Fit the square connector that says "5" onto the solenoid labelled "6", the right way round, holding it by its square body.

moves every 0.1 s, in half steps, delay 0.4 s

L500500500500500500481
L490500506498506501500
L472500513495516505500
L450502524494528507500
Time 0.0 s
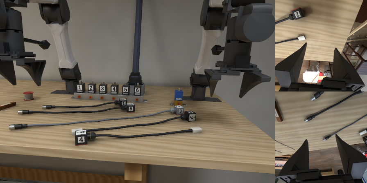C514 R418533391501600502600499491075 L565535378499600501600501491075

L426500537490540508500
L409496540485550511500
L402496545484554512500
L404500545484556514500
L408504544484556512500
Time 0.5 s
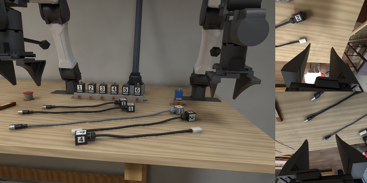C514 R418533391501600502600499491075 L562537381499600502599502486056

L408508544484556512500
L406506544484556512500
L404504543484556514500
L402504543484556514500
L404504545486554515500
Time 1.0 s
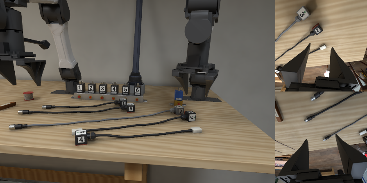C514 R418533391501600502600499491075 L545538390494600499589505455056

L402506545486554515500
L403514547488554513500
L403526549491556510500
L401524549491556510500
L394518543488556513500
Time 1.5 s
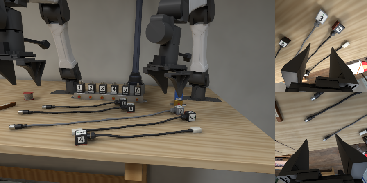C514 R418533391501600502600499491075 L528540400488599496570506428056

L392516540488556513500
L395520539489556512500
L402518535491550512500
L414512527491544510500
L431504517493532511500
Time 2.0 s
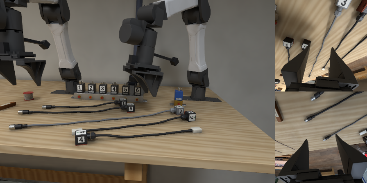C514 R418533391501600502600499491075 L510542410480598495542504410056

hold
hold
hold
L486506496
L495532497505496503500
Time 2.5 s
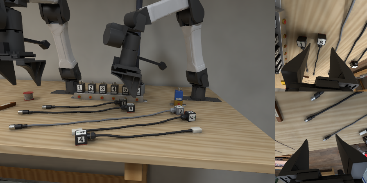C514 R418533391501600502600499491075 L497545417475597497517501402056

L502558494509488506500
L505582495513484507500
L509594496514484508500
L502580494
L489562493
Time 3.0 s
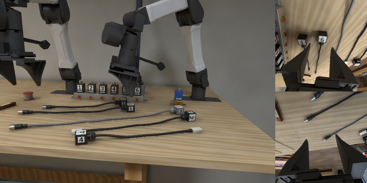C514 R418533391501600502600499491075 L495545417473596496516501401056

L485538494
L485524494
L491516496501496504500
L497516497501496502460
L500516500504496501460
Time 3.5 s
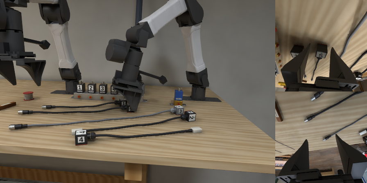C514 R418533391501600502600499491075 L498558417472596500522507403056

L503516503504496499460
L503514503504496499472
hold
hold
L500476494499490502500
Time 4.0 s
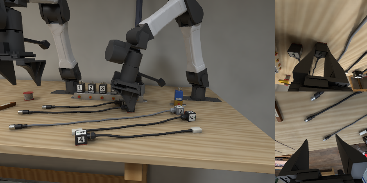C514 R418533391501600502600499491075 L496558416469595499522506403027

L496442491497480505500
L492418498497468505500
L490402508498456508500
L493396521498448508500
L500406531502442507500
L507416543507438504500
L511424546508434502500
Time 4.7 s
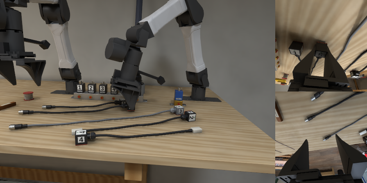C514 R418533391501600502600499491075 L496555416469595497528506404027

L512426549508432502500
L514428551508430502500
L518442558508430500500
L525460564509430498500
L526474567509430498500
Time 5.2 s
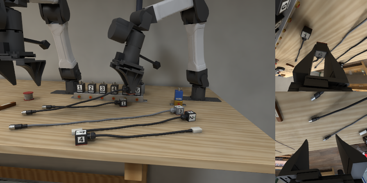C514 R418533391501600502600499491075 L495541421468594489555509417027

L528486569509428498500
L529494572509428496500
L527498571507428496500
L524498568507426498500
L524500568504428499500
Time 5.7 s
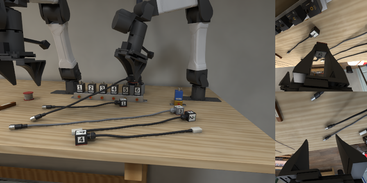C514 R418533391501600502600499491075 L497533431472594483580514441027

L524502560504430499500
L522506549502438499500
L519520532503452490500
L517534515502466484500
L514534504500478484500
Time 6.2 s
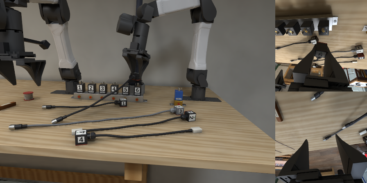C514 R418533391501600502600499491075 L500533445480596480595514473027

hold
hold
hold
hold
L505514497497492495500
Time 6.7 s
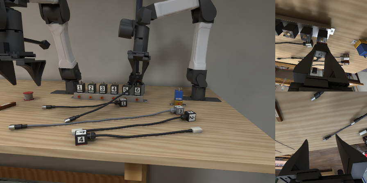C514 R418533391501600502600499491075 L502536451488597479599511495027

L502516494497488495500
L502524494498488491500
L503530495499492487500
hold
hold
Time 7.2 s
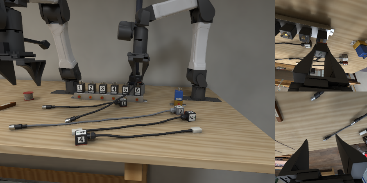C514 R418533391501600502600499491075 L502537450490597479600510497027

L505514497
hold
L507516498
L515530500499502487500
L526546503501506482500
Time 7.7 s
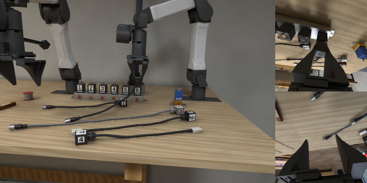C514 R418533391501600502600499491075 L502539450493598479600507500027

L538564504503506474500
L550580507504506468500
L558586507505504464500
L564590508504502462500
L564586508
L564582508504502462500
hold
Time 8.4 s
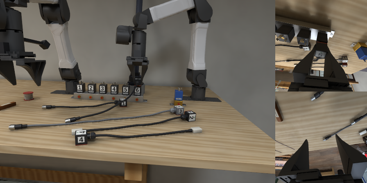C514 R418533391501600502600499491075 L502541450494598480600506499027

hold
L543550503502502476500
L523524500501502488500
L504498499498500499500
L489480501498500508500
L487474501497500510500
L487476501
L487476501
L487476501497502510500
hold
hold
L487478501497502510523
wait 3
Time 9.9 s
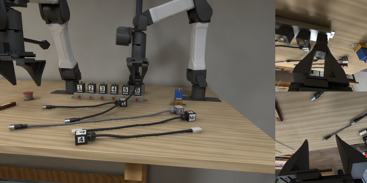C514 R418533391501600502600499491075 L501541450493598479600507499027

L489480501
L497476503499502502500
L505468505501502496500
L505440505
L505414505
L507406506
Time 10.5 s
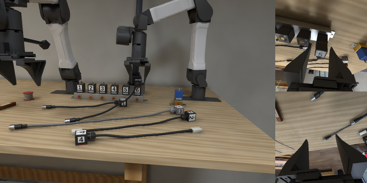C514 R418533391501600502600499491075 L501541450492598479600508499050

L511412507
L516440508
hold
L520490509
L514498508503500490500
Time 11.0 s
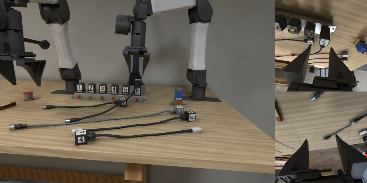C514 R418533391501600502600499491075 L499529450490597479599510498050

hold
hold
hold
hold
hold
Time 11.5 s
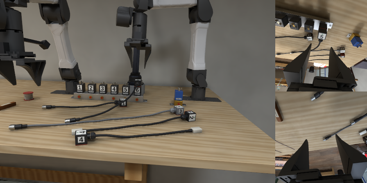C514 R418533391501600502600499491075 L502524450493598479600507498050

hold
hold
hold
hold
hold
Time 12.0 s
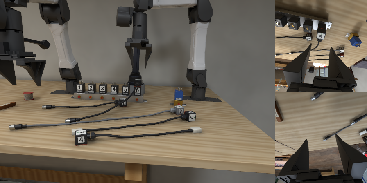C514 R418533391501600502600499491075 L502523450494598480600506498050

hold
hold
hold
hold
hold
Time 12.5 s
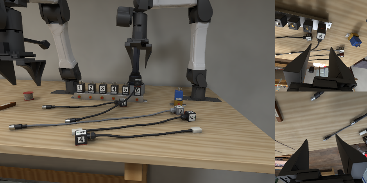C514 R418533391501600502600499491075 L502523450494598480600506498050

done
